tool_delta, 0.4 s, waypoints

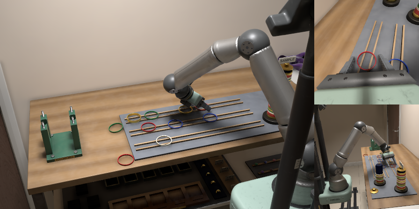R 174 826 1303, 57 70 42, 60 0 -80, 72. Camera 856, -1 53 85, 100 2 0

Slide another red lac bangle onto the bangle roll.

R501500500499500501482
